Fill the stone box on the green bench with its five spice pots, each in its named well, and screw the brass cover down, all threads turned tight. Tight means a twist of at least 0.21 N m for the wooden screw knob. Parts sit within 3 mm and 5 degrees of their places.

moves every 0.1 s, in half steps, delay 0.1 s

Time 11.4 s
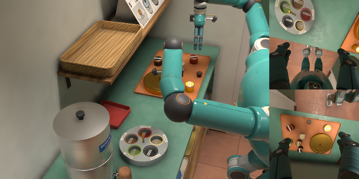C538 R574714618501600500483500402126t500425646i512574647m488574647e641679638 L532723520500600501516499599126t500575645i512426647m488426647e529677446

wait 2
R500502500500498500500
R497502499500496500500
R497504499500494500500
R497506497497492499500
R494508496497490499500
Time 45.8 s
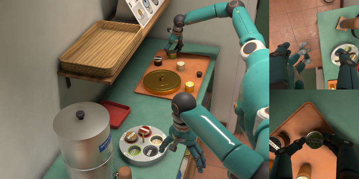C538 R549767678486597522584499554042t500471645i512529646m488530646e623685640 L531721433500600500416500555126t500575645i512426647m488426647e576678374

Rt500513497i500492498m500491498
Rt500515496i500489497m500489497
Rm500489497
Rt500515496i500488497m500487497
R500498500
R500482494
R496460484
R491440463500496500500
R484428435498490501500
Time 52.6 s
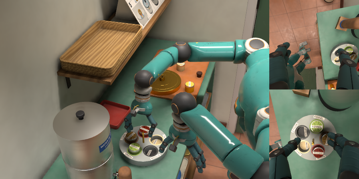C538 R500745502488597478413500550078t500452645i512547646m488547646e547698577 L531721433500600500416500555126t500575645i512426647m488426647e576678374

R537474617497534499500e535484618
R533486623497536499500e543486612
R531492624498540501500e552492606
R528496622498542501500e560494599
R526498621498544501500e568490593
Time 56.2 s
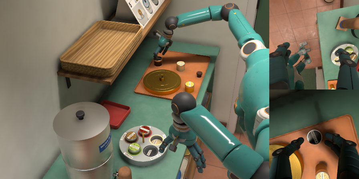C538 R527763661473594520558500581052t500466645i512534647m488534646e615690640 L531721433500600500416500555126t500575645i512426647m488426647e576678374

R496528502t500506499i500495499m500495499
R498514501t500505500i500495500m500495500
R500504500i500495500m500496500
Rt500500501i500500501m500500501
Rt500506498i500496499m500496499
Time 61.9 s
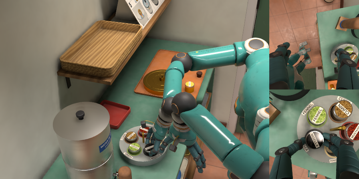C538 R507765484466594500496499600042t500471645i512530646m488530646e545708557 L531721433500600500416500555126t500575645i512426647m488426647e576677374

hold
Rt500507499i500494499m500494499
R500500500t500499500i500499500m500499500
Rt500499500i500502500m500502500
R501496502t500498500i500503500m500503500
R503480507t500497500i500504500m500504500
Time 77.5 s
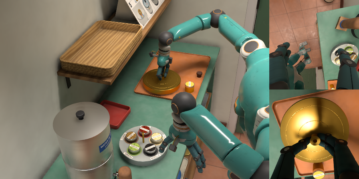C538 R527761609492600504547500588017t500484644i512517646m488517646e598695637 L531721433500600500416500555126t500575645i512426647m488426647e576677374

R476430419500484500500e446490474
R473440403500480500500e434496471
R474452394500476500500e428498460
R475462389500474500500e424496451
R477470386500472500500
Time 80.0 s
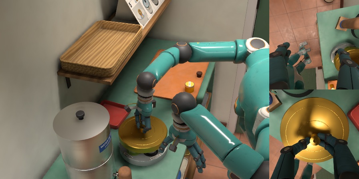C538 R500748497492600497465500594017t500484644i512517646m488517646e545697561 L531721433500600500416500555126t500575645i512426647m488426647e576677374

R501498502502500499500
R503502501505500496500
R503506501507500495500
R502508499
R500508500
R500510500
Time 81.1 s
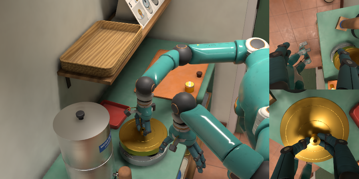C538 R500752497494600500465498594017t500484644i512517646m488517646e545699559 L531721433500600500416500555126t500575645i512426647m488426647e576677374

R500510500
R500510500
R501512502
R502510499
R502508499
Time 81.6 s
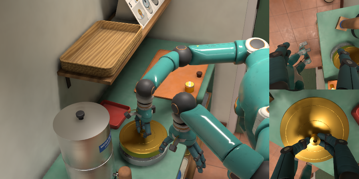C538 R500756497494600500465498594017t500484644i512517645m488517646e545701559 L531721433500600500416500555126t500575645i512426647m488426647e576677374

R502510499
R500510500
R500510500
R500508500
R500508500
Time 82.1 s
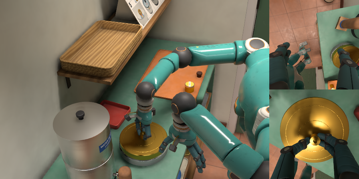C538 R500759497494600500465498594017t500484644i512517646m488517646e545702559 L531721433500600500416500555126t500575645i512426647m488426647e576677374

R501506502
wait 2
Rt500512495i500490496m500489496
R500502500t500501500i500499500m500499500
R500500500t500499500i500501500m500501500
R501496502t500498500i500503500m500503500
R504482505t500497500i500503500m500503500
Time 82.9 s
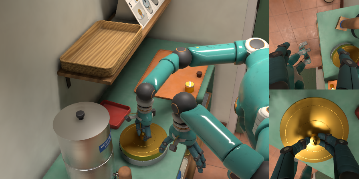C538 R500759497494600500465498594021t500481645i512518646m488519646e545702559 L531721433500600500416500555126t500575645i512426647m488426647e576677374

R510462513500502500500t500493500i500507500m500507500
R524444538500506500500t500483500i500516500m500515500
R536434563500512500500t500479500i500518500m500518500
R548442582499518498500t500486500
R558456595499522498500i500507500m500508500
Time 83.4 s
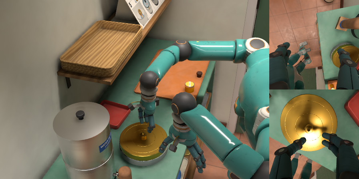C538 R508745510494600500473498596060t500460645i512537646m488537646e546696575 L531721433500600500416500555126t500575645i512426647m488426647e576677374

R562474604499528498500
R563484606501532497500
R565492607500534496500e548488608
R564498605498536496500e556492605 Le497504499
R564502605498538496500e564496599
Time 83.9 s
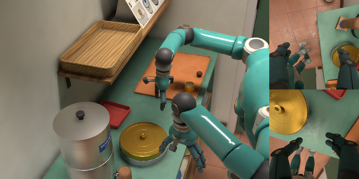C538 R526740538495600501503499600063t500459645i512539646m488540646e558693605 L531721433500600501416499555126t500575645i512426647m488426647e576677374

R565504607500540496500
R563500608498542496500
R565502607498542496500
R565500607498542496500
R563500606498540496500
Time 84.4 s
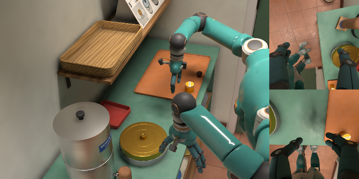C538 R544740568498600501541500591063t500459645i512539646m488540646e585691630 L531721433500600500416500555126t500575645i512426647m488426647e576678374

R563500606499538498500
R564500605499538498500
R564502605499536498500
R562506604499534498500
R563512606499530498500
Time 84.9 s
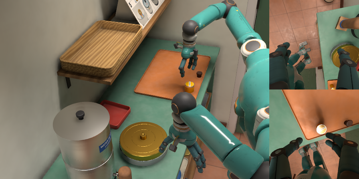C538 R561741594499600501567500574063t500459645i512539646m488540646e624679639 L531721433500600500416500555126t500575645i512426647m488426647e576678374

R562518604499526498500e627454477
R558532600499522498500e599466473
R554546590500518500500e576476474
R542556571500512500500
R528556547
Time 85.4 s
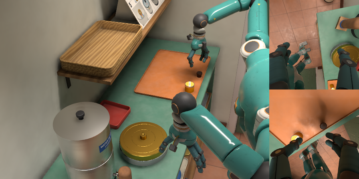C538 R577749620500600500582500558063t500459645i512539646m488540646e649670632 L531721433500600500416500555126t500575645i512426647m488426647e576678374

R515546526
R505532511
R502516504
hold
R500500500
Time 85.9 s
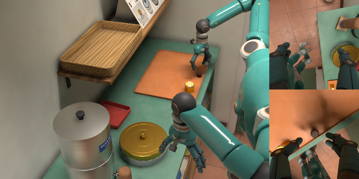C538 R581758625500600500582500557063t500459645i512539646m488540646e649670632 L531721433500600500416500555126t500575645i512426647m488426647e576678374

hold
hold
R500514500t500508500i500492500m500492500
R500532500t500512500i500488500m500488500
R500544500t500512500i500488500m500488500
R498546501t500512500i500489500m500488500
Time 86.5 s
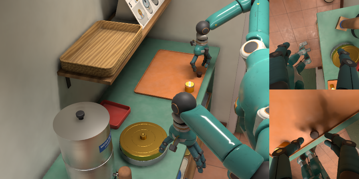C538 R581763625500600500582500557047t500468645i512531646m488532646e646671633 L531721433500600500416500555126t500575645i512426647m488426647e576678374

R498538501t500512500i500489500m500488500
R500526500t500502500i500499500m500498500
R502512499t500509497i500493498m500493498
Rt500501500i500498500m500499500
R500500500t500508498i500494499m500493499
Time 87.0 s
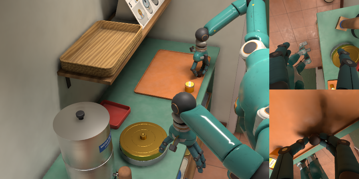C538 R581770625500600500582500557026t500479644i512521646m488522646e643672634 L531721433500600500416500555126t500575645i512426647m488426647e576678374

Rt500515495i500489497m500488497
Rt500521492i500485495m500484495
hold
Rt500520492i500484495m500483494
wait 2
R496482495
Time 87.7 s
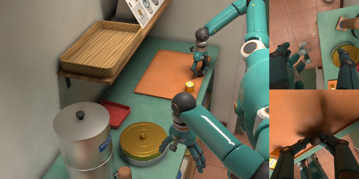C538 R581770625500600500582500557022t500481645i512520646m488520646e643672634 L531721433500600500416500555126t500575645i512426647m488426647e576678374

R492460486500498500500
R480438467500486500500
R467428444500472500500e492512507
R454432424500458500500
R445442412500444500500
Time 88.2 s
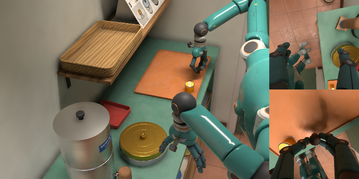C538 R573755614500600500569500572022t500481645i512520646m488520646e641674635 L531721433500600500416500555126t500575645i512426647m488426647e576678374

R439454402500432500500
R437464398500426500500
R436470396500418500500
R434472397500412500500
R434476397500408500500e358532469
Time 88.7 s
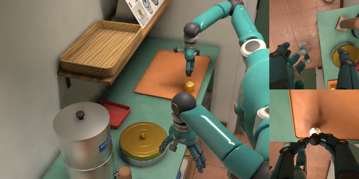C538 R557745589500600500511500599022t500481645i512520646m488520646e609686638 L531721433500600500416500555126t500575645i512426647m488426647e576678374

R434478395500404500500
R436476395501402502500
R436476396501402502500
R436476396500402500500
R436476396500402500500e400506409
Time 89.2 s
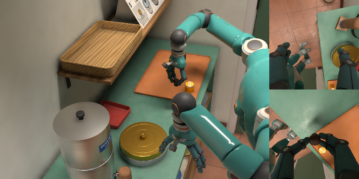C538 R537738558500600500422500562022t500481645i512520646m488520646e573692621 L531721433500600500416500555126t500575645i512426647m488426647e576678374

R435476393500404500500e413494404
R436476395500408500500e426482398
R436478395501412502500e439472397
R436484396501418502500e450480393
R434488395499426503500
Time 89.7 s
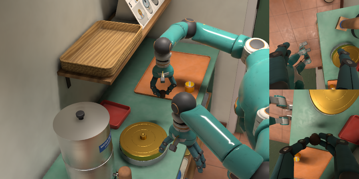C538 R520733532501600501401501488022t500481645i512520646m488520646e553687593 L531721433500600500416500555126t500575645i512426647m488426647e576678374

R434496395498434501500
R437516398500444500500
R440530406499456503500
R452546424499476503500
R466552449499492503500
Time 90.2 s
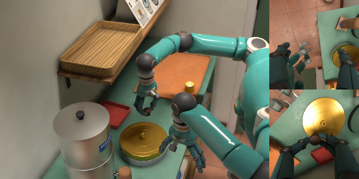C538 R502736505501600500420501440022t500481645i512520646m488520646e546689561 L531721433500600500416500555126t500575645i512426647m488426647e576677374

R480546472
R489534489
R497518497
R500506500
hold
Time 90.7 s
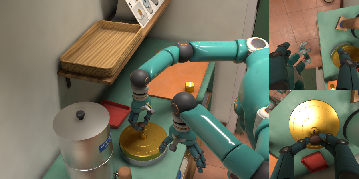C538 R499745499500600500421500439022t500481645i512520646m488520646e545693557 L531721433500600500416500555126t500575645i512426647m488426647e576677374

hold
hold
R501502497
R503504497
R505508496
R505510496
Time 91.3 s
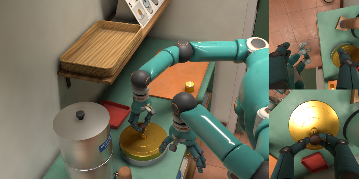C538 R499746498500600500421500439022t500481645i512520646m488520646e545694557 L531721433500600500416500555126t500575645i512426647m488426647e576677374

R503510497
R501508497
R500508500
R500508500
R500508500
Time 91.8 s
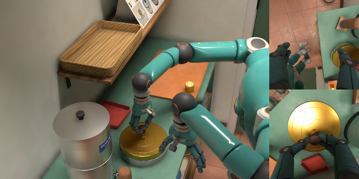C538 R500748498500600500421500439022t500481645i512520646m488520646e545695557 L531721433500600500416500555126t500575645i512426647m488426647e576677374

R500510500
R500512500
R500510500
R500510500
hold
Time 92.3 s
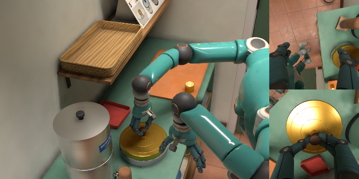C538 R500751498499600500421499439022t500481645i512520646m488520646e545696557 L531721433500600500416500555126t500575645i512426647m488426647e576677374

R500500500
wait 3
Rt500519492i500484494m500485495
hold
hold
R500502500500530500500
R500502500500578500500
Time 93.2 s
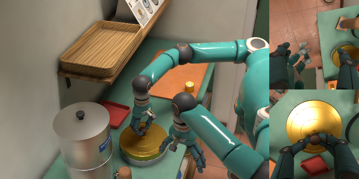C538 R500751498500600500411500454022t500481645i512520646m488520646e545696557 L531721433500600500416500555126t500575645i512426647m488426647e576677374

R500502500499606498500
R499502503499614498500
R499502503500614500500
R501502502500616500500
R499502503500616500500
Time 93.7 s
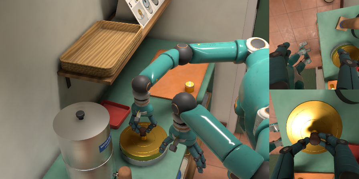C538 R500751497500600500412500547022t500481645i512520646m488520646e545696556 L531721433500600500416500555126t500575645i512426647m488426647e576677374

R500502504500614500500
R502500504500616500500
R502502504500618500500
R502502504500616500500
R502502506500616500500
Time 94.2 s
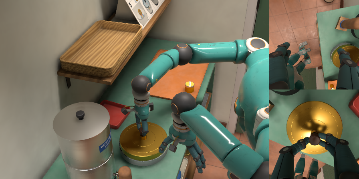C538 R499751497500600500501500600022t500480645i512519646m488519646e545696556 L531721433500600500416500555126t500575645i512426647m488426647e576677374

R504502505499614498500
R503502503499614498500
R503502503499614498500
R503502503500616500500
R503502503502616499500
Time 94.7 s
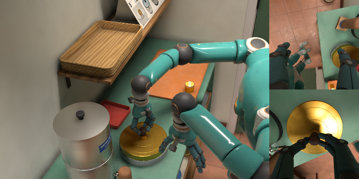C538 R499751498500600500593500536022t500479645i512518646m488518646e545696557 L531721433500600500416500555126t500575645i512426647m488426647e576677374

R504502500501616497500
R504502500499616498500
R503502501500614500500
R503502501500614500500
R503502501500614500500e502508504
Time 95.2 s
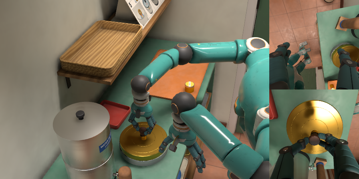C538 R499751498500600500581500442022t500479645i512518646m488518646e545696556 L531721433500600500416500555126t500575645i512426647m488426647e576677374

R503502501499614498500
R503502501499616498500
R503502501500614500500
R503502501500614500500
R503502501500586500500
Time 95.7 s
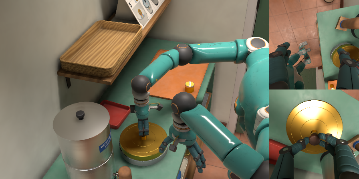C538 R499751498500600500478500402022t500480645i512518646m488518646e545697557 L531721433500600500416500555126t500575645i512426647m488426647e576677374

R503502501500538500500
hold
hold
R500500500500500500500
hold
hold
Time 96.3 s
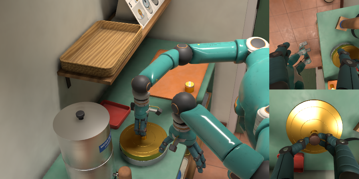C538 R499751498500600500469500405022t500480645i512519646m488519646e545697557 L531721433500600500416500555126t500575645i512426647m488426647e576677374

hold
R500500500500496500500t500516494i500488496m500489497
R500502500500492500500t500506498i500496499m500496499
R502502499500486500500t500499500i500501500m500501500
R502502499499472498500t500498500i500502500m500502500
R500502500499438498500t500497500i500503500m500503500
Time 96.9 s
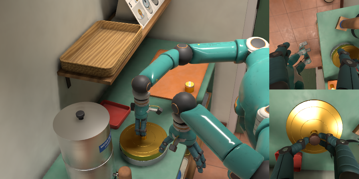C538 R500751498500600500481500402026t500478645i512520646m488521647e545697557 L531721433500600500416500555126t500575645i512426647m488426647e576677374

R501502502500404500500t500496500i500504500m500503500
R501500502501388502500t500495500i500504500m500505500
R500500500503386501500t500497500i500504500
R497498499502386499500
R499498498500384500500
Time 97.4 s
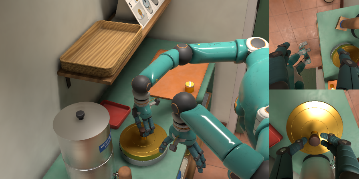C538 R500751498500600500573500432036t500473645i512526646m488526647e545697556 L531721433500600500416500555126t500575645i512426647m488426647e576677374

R500500500500386500500
R500500500500386500500
R500500500500386500500
R499500498500386500500
R499500498502386499500
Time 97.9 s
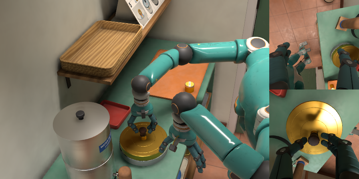C538 R499751498501600500591500542037t500473645i512526646m488526647e545696557 L531721433500600500416500555126t500575645i512426647m488426647e576677374

R502500499503384501500
R502500499500386500500
R500500500500386500500
R500500500500386500500
R502500499500386500500
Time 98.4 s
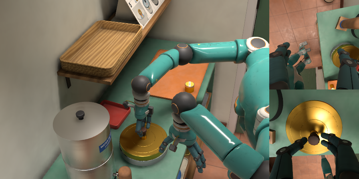C538 R500751498500600500516500599037t500473645i512526646m488526647e545696556 L531721433500600500416500555126t500575645i512426647m488426647e576677374

R502500499500386500500
R501500502500384500500
R501500502500384500500
R500500500500386500500
R500500500502386499500
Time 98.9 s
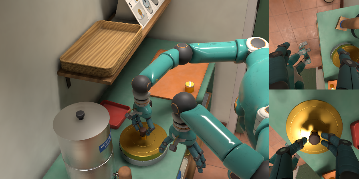C538 R500751498500600500420500560037t500473645i512526646m488526647e545696557 L531721433500600500416500555126t500575645i512426647m488426647e576677374

R500500500502386499500
R501500502500388500500
R501500502500386500500
R498500501500386500500
R500500500500394500500
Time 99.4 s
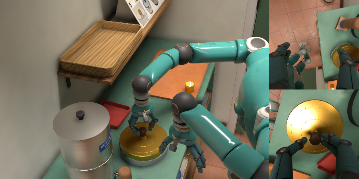C538 R500751498500600500414500449037t500473645i512526646m488526647e545696557 L531721433500600500416500555126t500575645i512426647m488426647e576677374

R500500500500434500500
hold
R500500500500496500500
hold
hold
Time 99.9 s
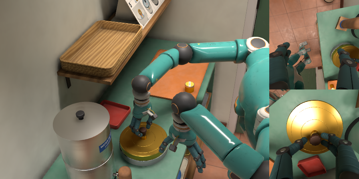C538 R500751498500600500426500433037t500473645i512526646m488526647e545696557 L531721433500600500416500555126t500575645i512426647m488426647e576677374

R500500500500506500500t500504500i500496500m500496500
R500500500500510500500t500505500m500495500
R500500500500510500500i500496500m500495500
R500500500500518500500t500505500i500496500m500495500
R500500500500556500500t500504500i500495500m500500499
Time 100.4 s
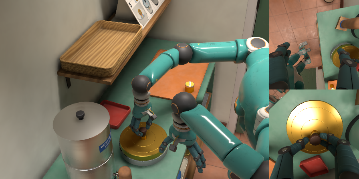C538 R500751498500600500420500440028t500478645i512522646m488523647e545696557 L531721433500600500416500555126t500575645i512426647m488426647e576677374

R500502500500596500500t500503499i500498499m500497499
R500502500500612500500t500512495i500490497m500489497
R500502500500616500500t500521491i500484494m500482494
R500500500500614500500t500525488i500480492m500479492
R501500502500614500500t500524489
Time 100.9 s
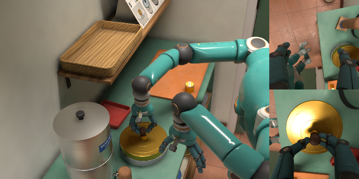C538 R500751497500600500407500536022t500481645i512520646m488520646e545696556 L531721433500600500416500555126t500575645i512426647m488426647e576677374

R499500503500614500500i500480493
R499500503500616500500i500481493m500481493
R500500504500616500500t500523489
R502500504500616500500
R502500504500616500500
